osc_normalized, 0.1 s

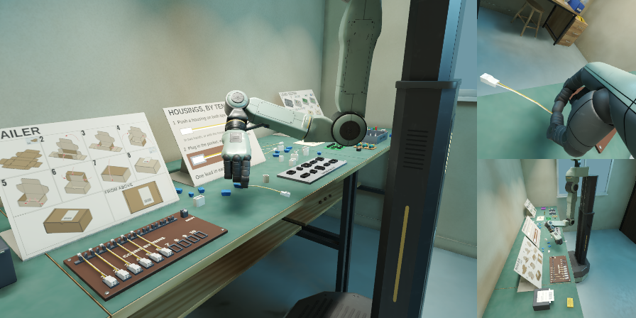R 281 269 846, -4 6 -100, -56 82 7, 0, tips 23 50 129, 27 64 130, 8 54 75, -14 52 67. Base. Camera -208 944 1157, 57 -78 -26, -81 -59 -2

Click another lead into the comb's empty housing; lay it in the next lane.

[0.000, 0.000, -0.012, 0.000, 0.000, 0.000, 0.99, 0.000, 0.000, 0.000, 0.000, 0.000, 0.000, 0.000, 0.000, 0.000, 0.000, 0.000, 0.000, 0.000, 0.000, 0.000]
